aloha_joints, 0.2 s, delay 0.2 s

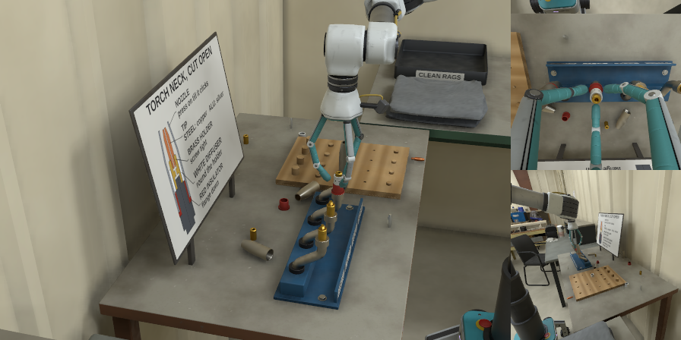R joints 72 0 -91 90 72 -88 35, 485 188 161, 0 2 -100, 57 82 1, 32, tips 0 -23 199, 20 11 200, -19 11 199. Torso joints 501. Base. Camera 394 1449 869, 18 -86 -48, -98 -20 -2
[1.255, 0.005, -1.593, 1.574, 1.249, -1.534, 0.610, 0.18, 0.000, -0.023, 0.199, 0.020, 0.011, 0.200, -0.019, 0.011, 0.199, 0.501, 0.000, 0.000, 0.000]

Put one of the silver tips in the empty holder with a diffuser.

[1.305, 0.017, -1.559, 1.625, 1.299, -1.576, 0.637, 0.14, 0.000, -0.019, 0.199, 0.016, 0.009, 0.200, -0.015, 0.009, 0.199, 0.502, 0.000, 0.000, 0.000]
